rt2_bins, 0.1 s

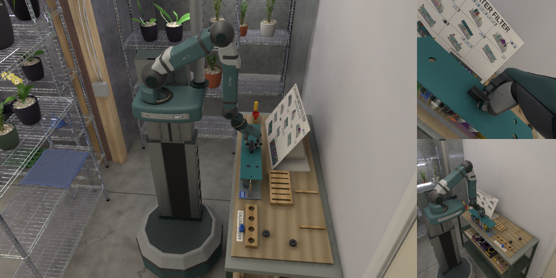R 46 429 162, 2 -2 -100, -3 100 -2, 11, tips 15 32 125, 21 59 126, 4 59 125. Base. Camera 1314 383 1236, -77 -10 -63, -10 99 -3

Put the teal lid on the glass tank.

0 128 128 125 128 128 128 255 127 128 127 128 128 128 128 128 128 128 128 128
